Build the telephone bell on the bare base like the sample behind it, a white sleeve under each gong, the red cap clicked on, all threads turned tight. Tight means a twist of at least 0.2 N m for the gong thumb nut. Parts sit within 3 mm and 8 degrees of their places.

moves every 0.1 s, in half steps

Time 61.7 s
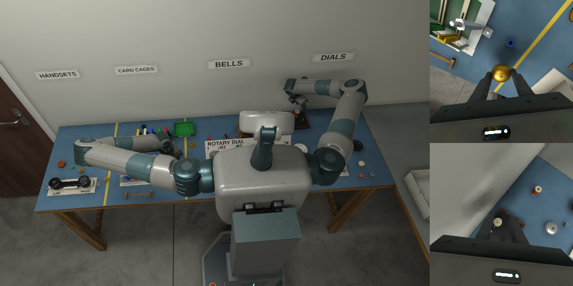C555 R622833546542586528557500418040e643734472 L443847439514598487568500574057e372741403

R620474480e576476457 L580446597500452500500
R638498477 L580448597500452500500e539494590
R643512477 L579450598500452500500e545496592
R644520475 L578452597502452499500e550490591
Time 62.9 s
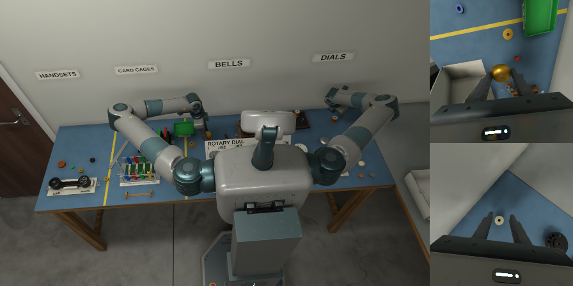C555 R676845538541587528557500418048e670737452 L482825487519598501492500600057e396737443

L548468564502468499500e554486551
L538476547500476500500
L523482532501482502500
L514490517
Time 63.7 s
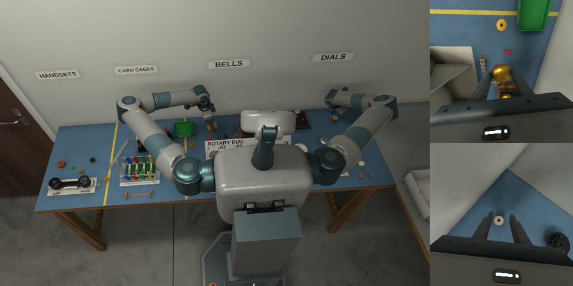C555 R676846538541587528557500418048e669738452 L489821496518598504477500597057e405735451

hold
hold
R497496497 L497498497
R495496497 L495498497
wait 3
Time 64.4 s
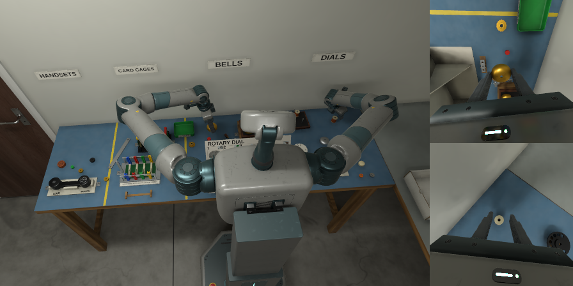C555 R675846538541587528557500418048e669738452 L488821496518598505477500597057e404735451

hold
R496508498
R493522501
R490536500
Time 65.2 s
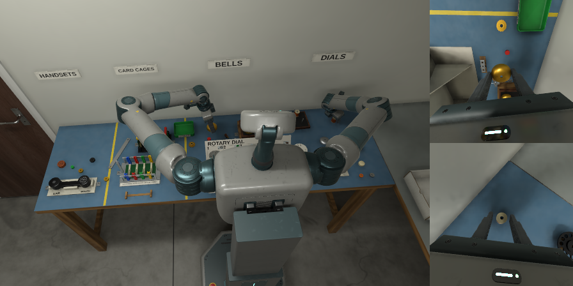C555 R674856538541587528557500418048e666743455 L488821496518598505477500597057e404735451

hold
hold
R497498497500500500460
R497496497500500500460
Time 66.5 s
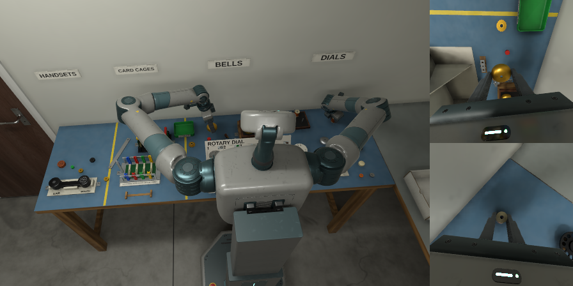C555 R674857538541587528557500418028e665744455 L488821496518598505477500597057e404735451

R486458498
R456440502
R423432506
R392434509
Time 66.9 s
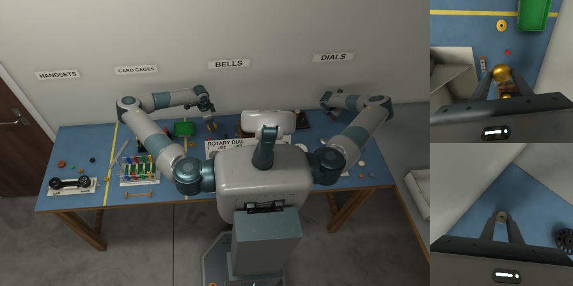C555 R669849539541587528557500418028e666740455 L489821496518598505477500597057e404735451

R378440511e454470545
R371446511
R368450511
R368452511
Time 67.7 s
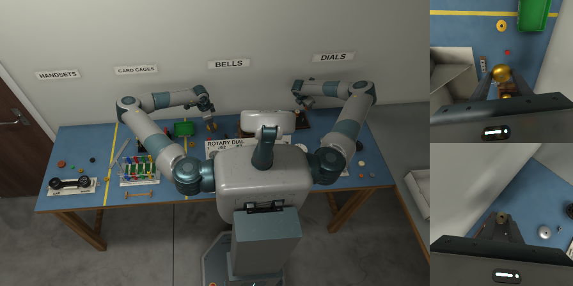C555 R627833544541587528556500417028e649733469 L488821496518598505477500597057e404735451

R385476510e420496544
R408494507e426504536
R434510504
R463518502
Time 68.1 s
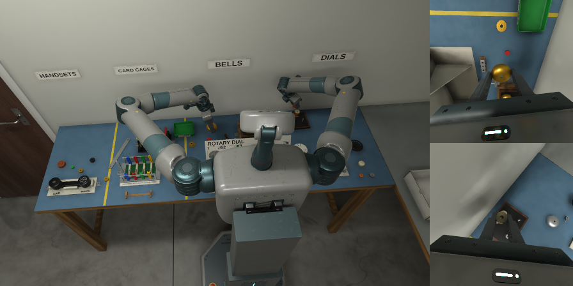C555 R610831546541587528556499417028e637732475 L488820496518598505477500597057e404735451

R483524498
hold
hold
hold
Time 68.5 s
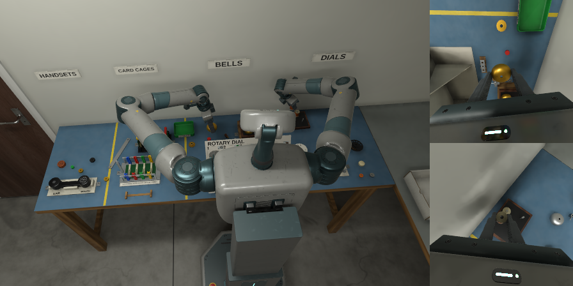C555 R608835546541587528557500417028e635734476 L488821496518598505477500597057e404734451

hold
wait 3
R503498497
hold
hold
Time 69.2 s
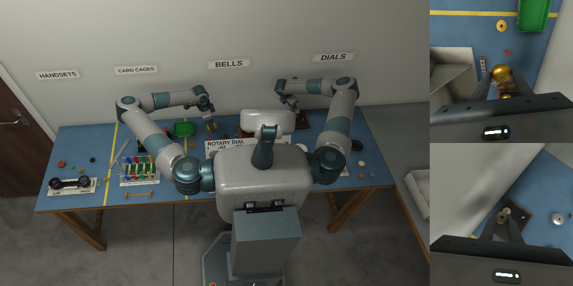C555 R608835546541587528557500417028e635734476 L488821496518598505477500597057e404734451

hold
R500498497
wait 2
R499508496
R496518495
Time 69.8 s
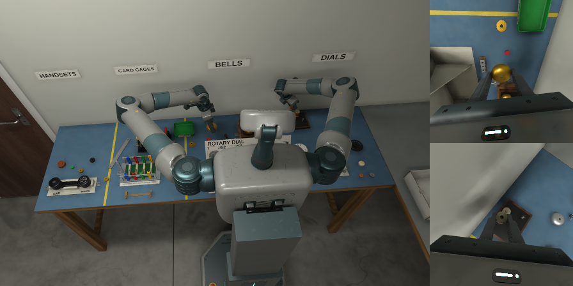C555 R608836546541587528556500417028e635735476 L488821496518598505477500597057e404734451

R495526494
R498526494
R499522496
R500514497
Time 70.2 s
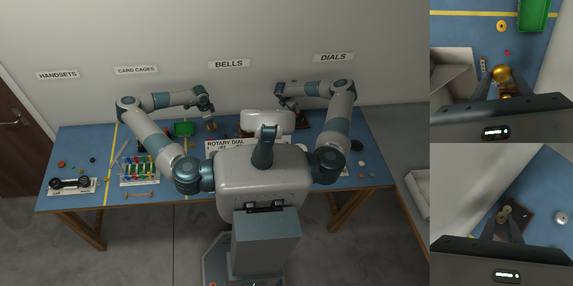C555 R608840545541587528556500417028e634737476 L488821496518598505477500597057e404734451

R500508497
hold
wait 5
R500498497
R499500498
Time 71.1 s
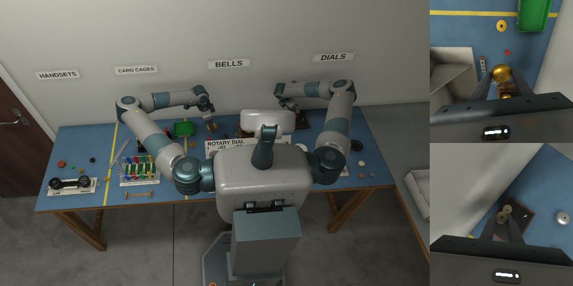C555 R608841545541587528557500418028e634738476 L488821496518598505477500597057e404734451

R499502498
R499504498
R500504497
R500506497
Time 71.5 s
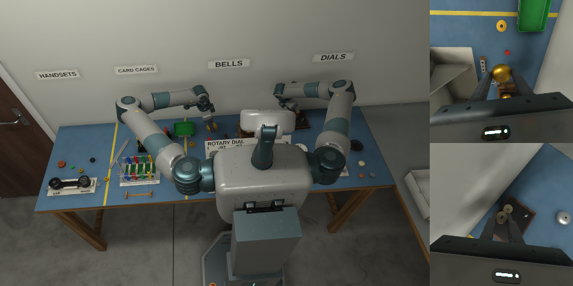C555 R608842546541587528556500417028e633739476 L488821496518598505477500597057e404734451

hold
hold
hold
hold
R499514496
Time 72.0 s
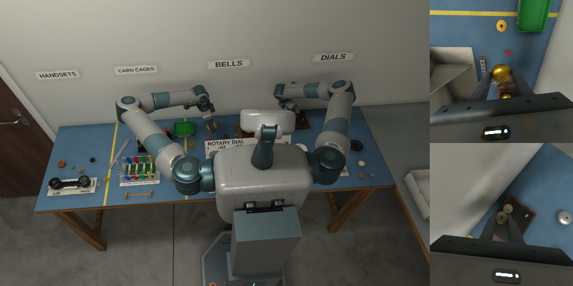C555 R608843546541587528556500417028e633740476 L488821496518598505477500597057e404734451

R499530496
R499546496
R497548497
R497536497
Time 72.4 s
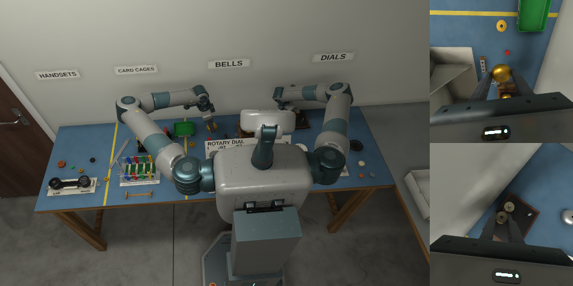C555 R608849546541587528556499417028e631744477 L488821496518598505477500597057e404734451

hold
R499504496
hold
hold
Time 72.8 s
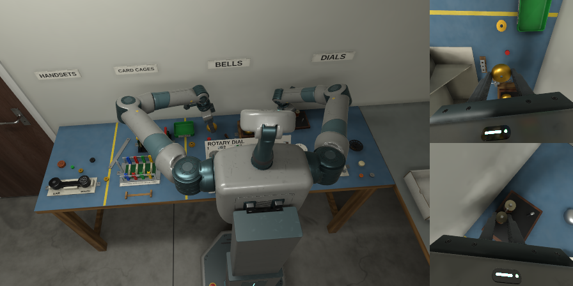C555 R608852546541587528557500418028e631745477 L488821496518598505477500597057e404734451

R499498496500500500511
hold
hold
hold
R502486499
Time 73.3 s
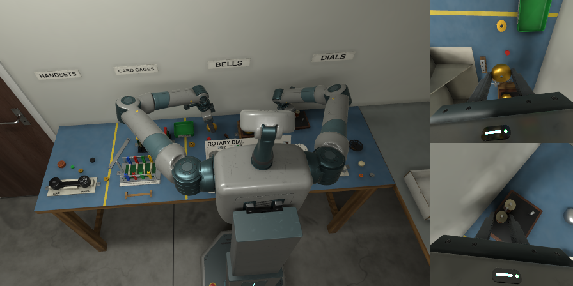C555 R607852545541587528557500418039e631745477 L488821496518598505477500597057e404734451

R502468499
R502436499
R500404497
R497396477500504500500
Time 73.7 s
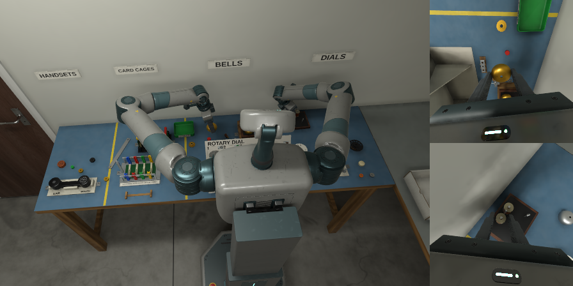C555 R608844546541587528557500418039e633740476 L488821496518598505477500597057e404734451

R491410441500508500500
R485444402500514500495e528458490
R481474377500516500500
R480496367499518498500
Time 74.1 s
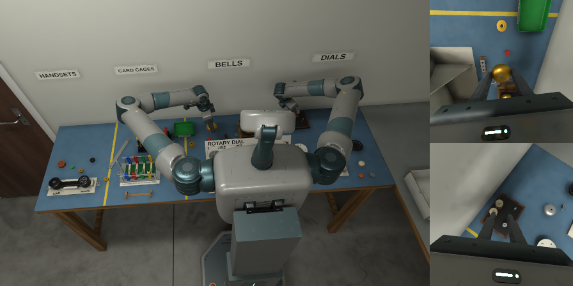C555 R606832536542587527553501415034e639732474 L488821496518598504477500597057e404735451

R480508370499516498500
R483510386499514498500
R486510403499512498500
R488508425498510501500
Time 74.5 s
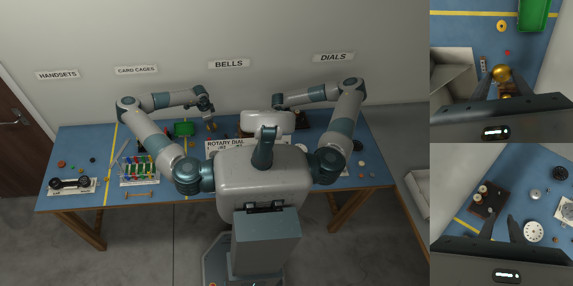C555 R602833514545586523545500411034e641733473 L488821496518598505477500597057e404735451

R493506447498508501500
R497504467
hold
hold
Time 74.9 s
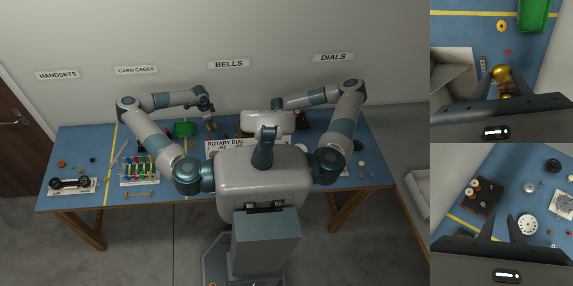C555 R601835507545587521542500409034e642734473 L488821496518598505477500597057e404735451

R499498496
hold
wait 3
B500495500
B500485500
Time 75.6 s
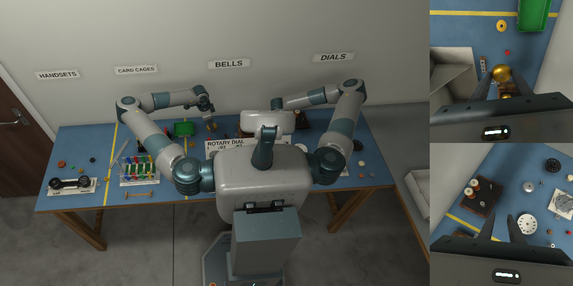C555 R601834507545587521542500409034e643734473 L488821496519598505477500597057e405735451

B499473500
B499463500
B499454500
B499447500
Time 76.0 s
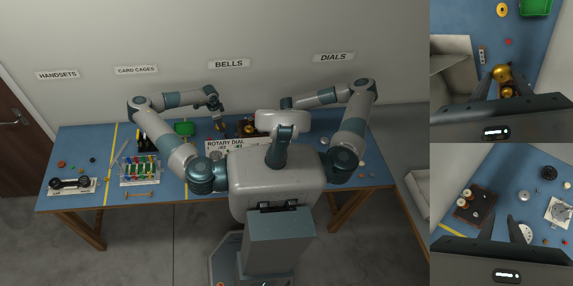C555 R616834508545587521542500409034e658734473 L503821497519598505477500597057e420735452

R502500499500500500500 B499440500
B499436500
B499433501
B499432501
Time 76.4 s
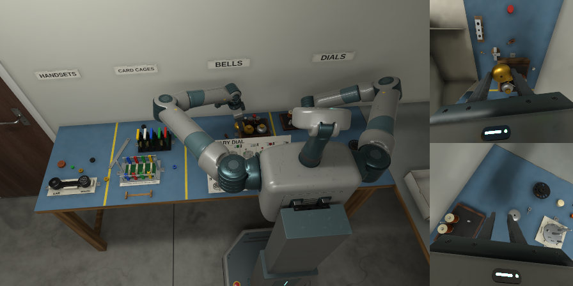C555 R643835510545587520542500409034e684734476 L530821499518598505477500597057e446735453

B499433500
B499435500
B499439500
B499445500
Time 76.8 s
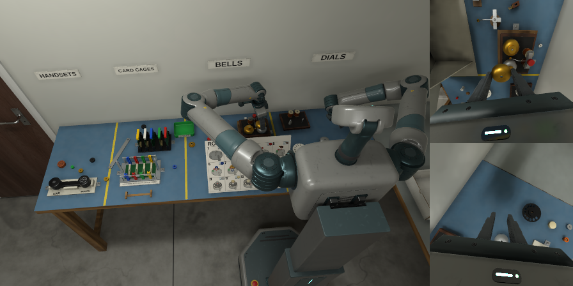C555 R671835512545587521542500409034e712734478 L558821501518598505477500597057e474735455

B499454500
B499462500
B499472500
B500482500
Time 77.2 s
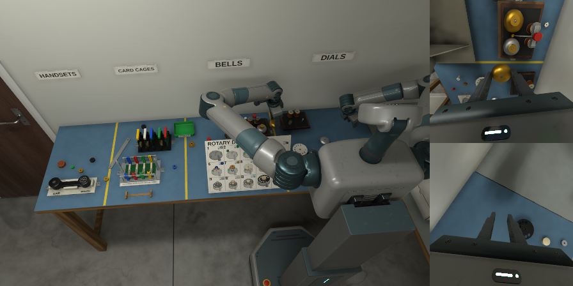C555 R688835513545587521542500409034e728734479 L575821502518598505477500597057e491735456

hold
hold
hold
hold
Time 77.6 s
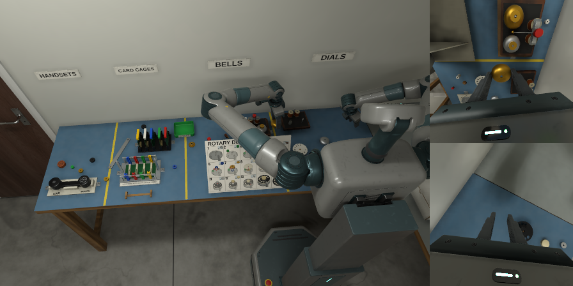C555 R689835513545587521542500409034e730734479 L576821502518598505477500597057e493735456

hold
hold
hold
hold
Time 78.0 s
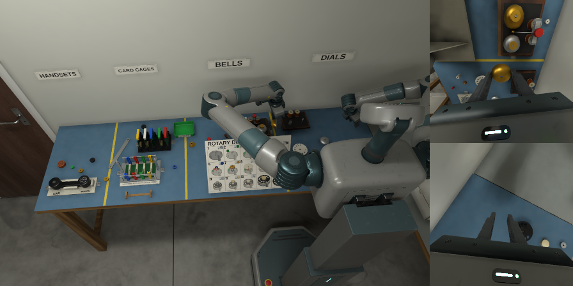C555 R689835513545587521542500409034e730734479 L577821502518598505477500597057e493735456

hold
hold
L514504512500498500500
L532514531500494500500
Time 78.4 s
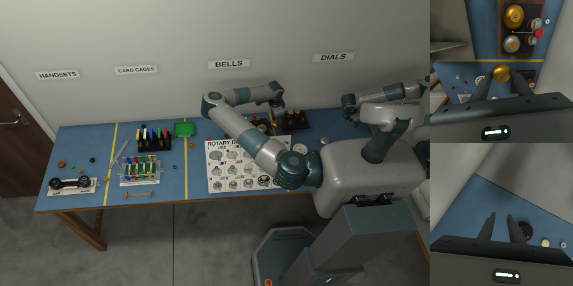C555 R689835513545587521542500409034e730734479 L577821502518598505476500597057e493735457

L558526556500490500500
L576536575500486500500
L588542588503484500500
L592546593503482500500
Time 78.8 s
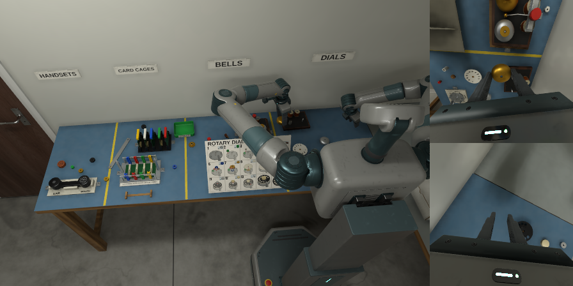C555 R689835513545587521542500409034e730734479 L586825511518598505471501596057e506739465

L588550588503482500500
L579552580503484500500
L562556561503486500500
L541556541503490500500
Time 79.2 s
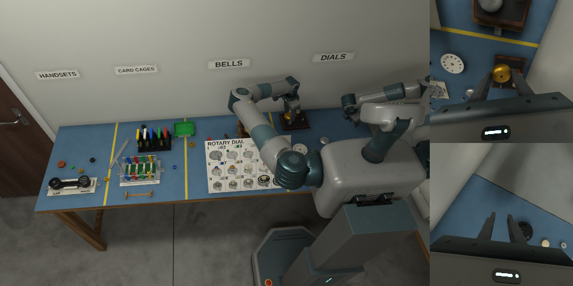C555 R690835513545587521542500409034e730734479 L601835527517598507461500592057e524746473

L522548521
L506534508
L500518500502498499500
hold
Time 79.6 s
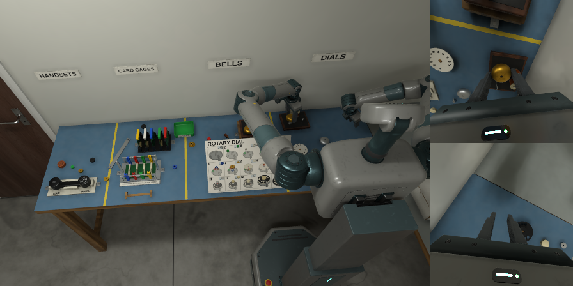C555 R690835513545587521542500409034e730734479 L604842530517598508459500591057e529751474

hold
hold
L500498497
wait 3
L501504494
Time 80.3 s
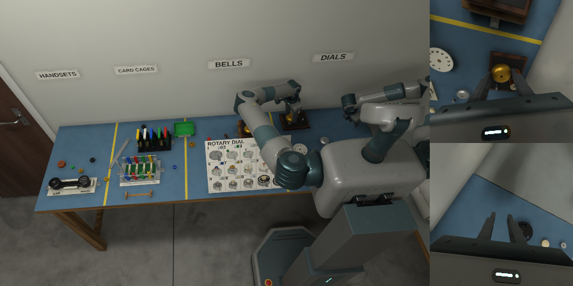C555 R690835513545587521542500409034e730734479 L604843530517598508458500591057e529751474

L502510493
L504516492
L501516494
L499512496
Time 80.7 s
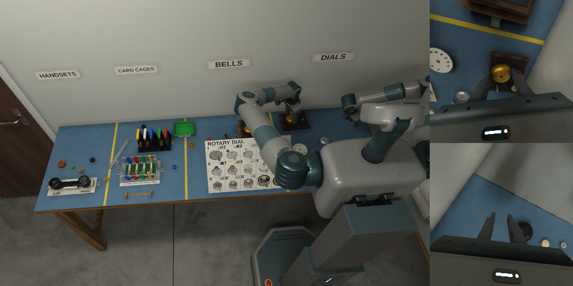C555 R690835513545587521542500409034e730734479 L605845529517598508458500591057e529752474

L499508496
L500504497
hold
hold
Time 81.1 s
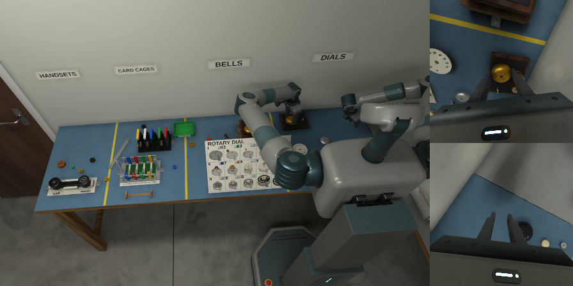C555 R690835513545587521542500409034e730734479 L605847529517598508458500591057e530753473

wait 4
L497500497
L497504497
L497506497
L497508497
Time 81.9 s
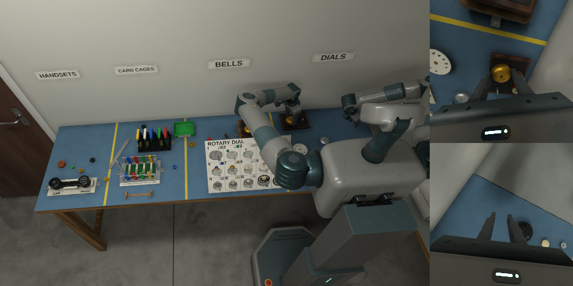C555 R690835513545587521542500409034e730734479 L605848529517598508458500591057e530754473

L497506497
L497506497
Le507500502
hold
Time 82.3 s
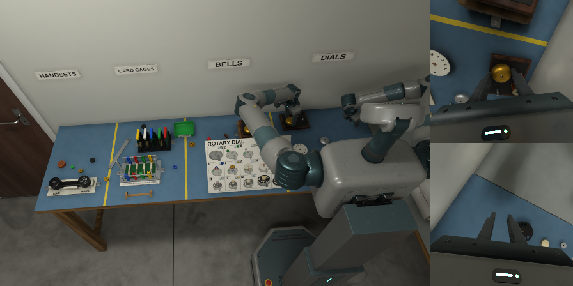C555 R690835513545587521542500409034e730734479 L605849529517598508458500591057e530754473

L499498498
hold
hold
L500510497
L500518497
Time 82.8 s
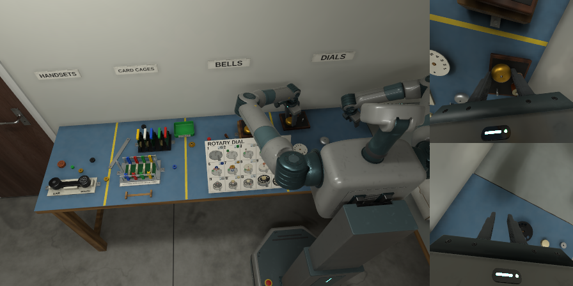C555 R690835513545587521542500409034e730734479 L605849529517598508458500591057e530754473

L500518497
hold
hold
hold
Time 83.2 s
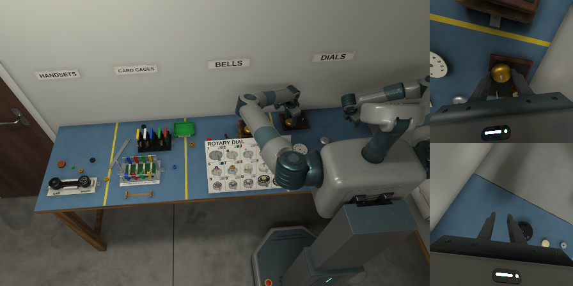C555 R690835513545587521542500409034e730734479 L605852529517598508458500591057e531756473

L499498496
hold
L497498497500500500511
hold
hold
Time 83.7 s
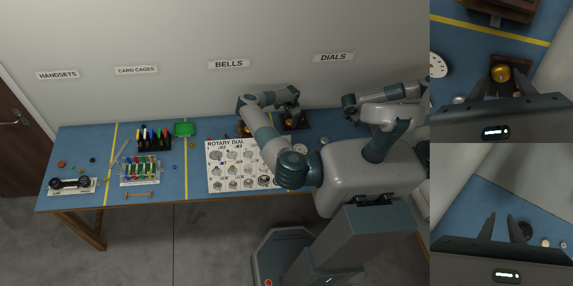C555 R690835513545587521542500409034e730734479 L605852529517598508458500591068e531756473

hold
R490498490498500501500 L500488497
R474500477498500504500 L500468497
R448502457496500508500 L496438495500498500500
R423504436494500512500 L490408490498490501500
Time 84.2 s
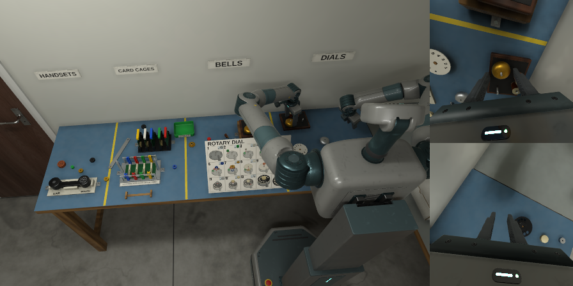C555 R686835510544588520542500409034e729735479 L605848529517598508458500591068e530753473

R403504421493500516500 L472396474498480504516
R390506411491500518500 L450400453497472505500
R385506408492500519500 L428420429495468507500
R382506407492500519500e442528521 L411444415493466508500
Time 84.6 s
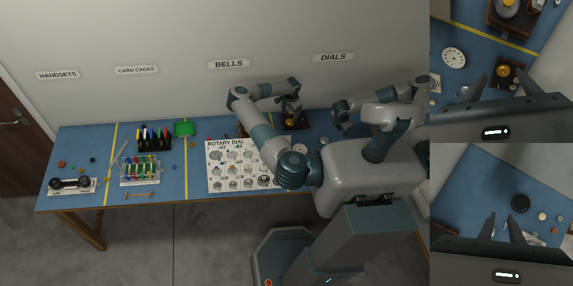C555 R667836495534593516542500409034e723739482 L596831522513599509444500583084e520743472

R382506407491500520500e438528519 L402466407493464508500e409464460
R382506407489500519500e435530519 L398482402493464508500e406474453
R387508406489502519500e433534515 L394492403492464506500e407482449
R387508406491502520500 L392496404492464506500
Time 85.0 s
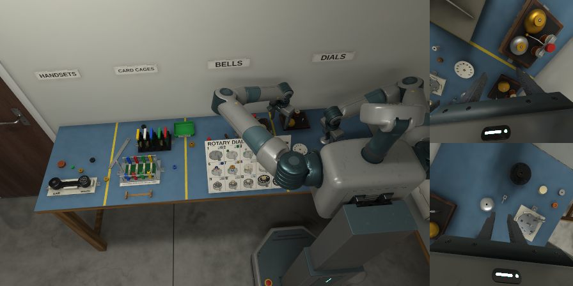C555 R647838481524597511542500409034e712744485 L580828507507599508429499570084e504738464

R387508406491500520500 L389498410491464508500
R385508408491500520500 L384500413491464508500
R385510408491500520500 L381500421489464506500
R385512408491500520500 L378500428491464505500e419494421
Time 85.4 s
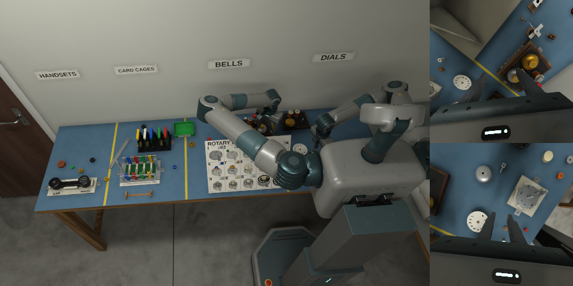C555 R628839466513599506541500409034e699751487 L560828493502600504416500554084e489736453

R390514411491500520500 L375498436491464505500e420488416
R398516415491500518500 L374498445491464505500e428488417
R415522430493500516500 L372498452491464505500e434492414
R435530444494500512500 L369498459490464503500e438492414
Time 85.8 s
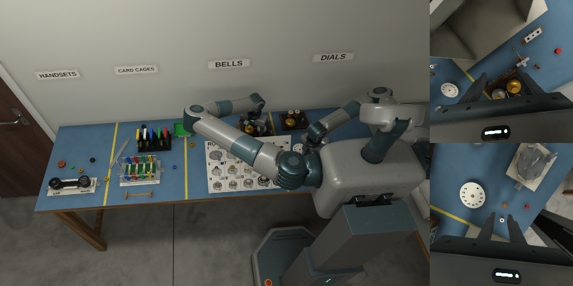C555 R611843453503600501541500409034e686760486 L539828485500600500406500535084e475735438

R460534466498500510500 L367502465490464503500
R481532479 L367508468490464503500
R494522492498500504500 L372518472490464503500
L376534474491464502500
